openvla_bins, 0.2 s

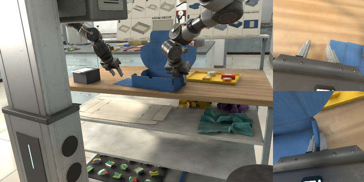R 232 -51 1147, 37 63 68, 83 10 -54, 9. L -116 -103 1370, 37 61 70, 83 12 -54, 51. Base. Camera 331, -5 -95 -29

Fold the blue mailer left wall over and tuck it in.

128 128 128 128 128 128 13 129 131 129 128 128 129 117 128 128 128
